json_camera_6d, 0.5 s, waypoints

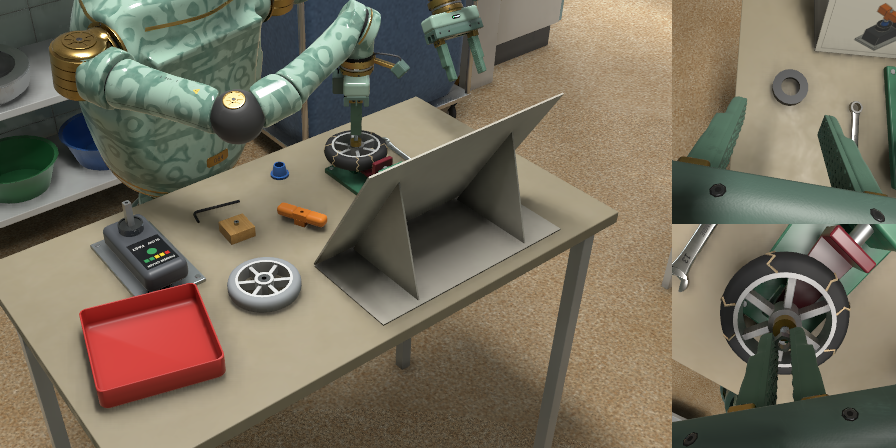R 39 -191 1719, 1 80 60, -2 60 -80, 12. L 262 -308 1779, 31 95 3, -88 30 -37, 60. Camera 1799, -1 -80 -60
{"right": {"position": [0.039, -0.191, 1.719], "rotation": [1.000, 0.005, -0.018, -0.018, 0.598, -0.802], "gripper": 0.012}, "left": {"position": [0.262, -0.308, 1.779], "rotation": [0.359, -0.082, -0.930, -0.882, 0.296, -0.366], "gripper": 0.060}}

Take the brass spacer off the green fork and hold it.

{"right": {"position": [0.007, -0.172, 1.668], "rotation": [0.998, 0.026, -0.052, -0.057, 0.597, -0.801], "gripper": 0.000}, "left": {"position": [0.159, -0.276, 1.732], "rotation": [0.103, -0.006, -0.995, -0.989, 0.103, -0.103], "gripper": 0.060}}
